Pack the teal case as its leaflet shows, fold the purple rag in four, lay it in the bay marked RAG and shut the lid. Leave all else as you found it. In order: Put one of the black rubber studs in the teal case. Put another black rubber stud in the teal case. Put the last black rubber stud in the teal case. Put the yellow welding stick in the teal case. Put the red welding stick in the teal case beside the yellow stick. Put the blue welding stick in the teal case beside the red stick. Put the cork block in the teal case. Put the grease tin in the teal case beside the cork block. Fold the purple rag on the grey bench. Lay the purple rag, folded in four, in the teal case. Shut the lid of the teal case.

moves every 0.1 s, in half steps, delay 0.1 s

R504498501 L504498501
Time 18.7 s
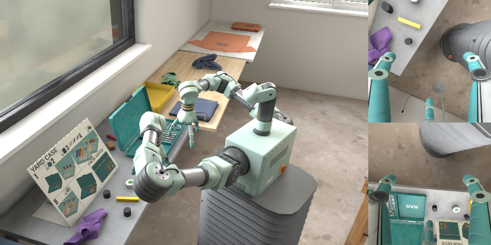C531 R506722577500600500434500425142t500418647i571541647m429541647e550674631 L474717498500600500566500575142t500582647i571459647m429459647e481664429

R504494501 L504494501
R504486501e498490500 L504486501e498488502
R502474500e498478500 L502474500e498476502
R502462500e498464500 L502460498e498462502
R502450498e498452500 L502450498e498452502
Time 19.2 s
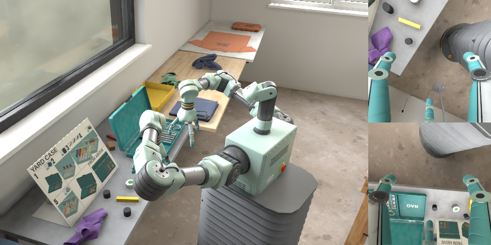C531 R506719577500600500434500425142t500418647i571541647m429541647e550672631 L474715498500600500566500575142t500582647i571459647m429459647e481663429

R504438499e498442498 L504438499e500442502
R504428499e501434496 L504428501e504432503
R504430501e500438498 L504430501e503434505
R504436501e500442498 L504436501e501440504
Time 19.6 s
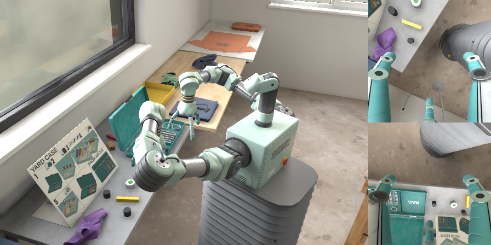C531 R506708577500600500434500425142t500418647i571541647m429541647e550661631 L474703498500600500566500575142t500582647i571459647m429459647e481651429

R502444500e498448500 L502444500e498448502
R502446500e498448500 L502444500e498446502
R502444500e498446500 L502442500e498444502
R504446501e498446500 L504444499e498444502
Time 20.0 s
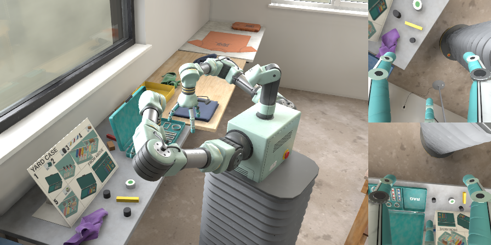C531 R506700577500600500434500425142t500418647i571541647m429541647e550654631 L473695498500600500566500575142t500582647i571459647m429459647e481644429

R504444501e498446500 L504442499e498444502
R504442501e498446500 L504442499e498444502
R504440499e498444500 L504440501e498442502
R504440499e498444500 L504442501e497442504
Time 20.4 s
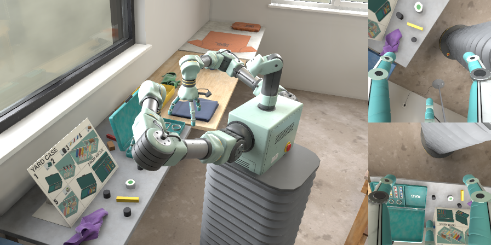C531 R506690577500600500434500425142t500418647i571541647m429541647e550642631 L474685498500600500566500575142t500582647i571459647m429459647e481633429

R504440499e498442498 L504440501e497440504
R504440501e498442500 L504440501e498440502
R504438501e498442500 L502438500e500440502
R504442501e498444500 L502440500e498442502
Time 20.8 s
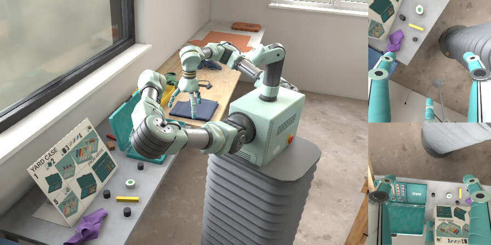C531 R506681577500600500434500425142t500418647i571541647m429541647e550635631 L474677498500600500566500575142t500582647i571459647m429459647e481625429

R502442500e498446500 L504442499e498444502
R502448500e498448500 L504446499e496446501
R502454500e496454501 L504454499e494450501
R504466499e498466502 L504466501e493462503
